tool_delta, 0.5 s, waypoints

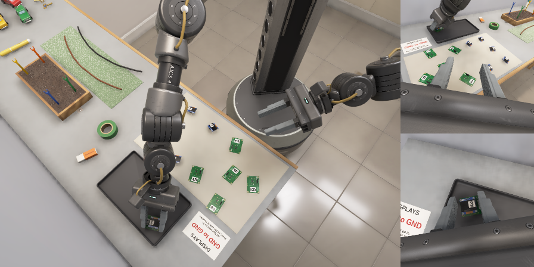R -156 710 91, -17 75 -64, -98 -4 22, 38. L 146 587 325, -90 38 -20, -17 11 98, 48. Camera 1556, -4 89 45, 100 4 0

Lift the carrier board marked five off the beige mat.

R498494448519503480527 L500500500
